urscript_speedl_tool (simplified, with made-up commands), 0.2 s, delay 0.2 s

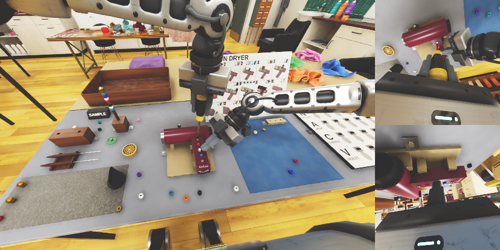R 63 381 248, -65 71 -27, 38 0 -92, 0. L 39 238 285, 0 100 0, 92 0 -38, 29. Base. Head -8 47. Camera 455, 0 73 68, 100 0 0

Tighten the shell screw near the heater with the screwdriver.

right: speedl(in_tool([0.000, 0.000, 0.000, 0.00, 0.00, 0.00]), a=5)
right: rq_move(255)
left: speedl(in_tool([0.002, 0.000, 0.001, -0.01, 0.00, -2.17]), a=5)
left: rq_move(210)
set_base([0.000, 0.000, 0.00])
set_head([0.00, 0.00])
